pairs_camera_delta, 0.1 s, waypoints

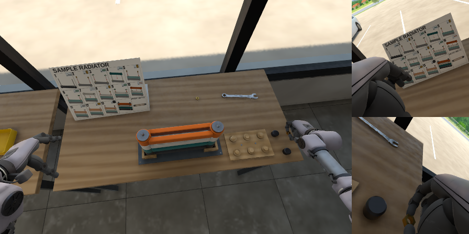R 589 85 893, 0 44 90, 9 -90 44, 5, tips 15 31 108, 22 58 110, 5 44 69, -11 40 61, -27 38 55. L -382 123 538, 19 37 91, 30 86 -42, 96, tips 15 12 123, 26 -105 124, 5 -106 125, -16 -106 122, -40 -102 103. Base. Head -17 64. Camera 873, 0 -44 -90

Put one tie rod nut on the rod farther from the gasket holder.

R: position x=-26 y=-25 z=-24 rotation rx=+0.0 ry=-3.3 rz=-6.8 grip=-5 thumb thumb_x=+1 thumb_y=+4 thumb_z=-1 index index_x=+0 index_y=-4 index_z=-2 middle middle_x=+0 middle_y=+0 middle_z=-3 ring ring_x=+0 ring_y=+1 ring_z=-3 little little_x=+0 little_y=+1 little_z=-2 | L: position x=+0 y=+0 z=+0 rotation rx=+0.1 ry=-0.3 rz=+0.0 | base forward=+0 left=+0 turn_left=+0.0 | head pan=+1.0 tilt=+0.1
